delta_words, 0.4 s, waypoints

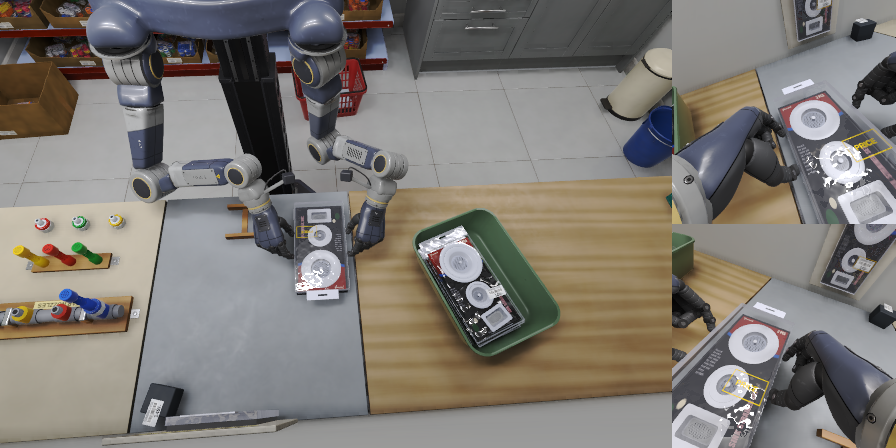R -104 900 395, 39 92 2, 6 0 -100, 32, tips 14 14 125, 15 79 126, 6 44 74, -10 40 66, -21 39 60. L 53 900 404, -40 92 -2, -6 0 100, 32, tips 14 -14 124, 15 -79 125, 6 -44 74, -10 -40 66, -21 -39 59. Base. Camera 951, 2 89 45, 100 -2 0

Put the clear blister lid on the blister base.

R right 2 down 18 away 2 tipright 1 close 1t508502500i501500500m500500500r500500500l501500500 L left 6 down 20 away 2 tipaway 0 close 2t507499499i501501500m500500500r500500500l500500500 B500500500
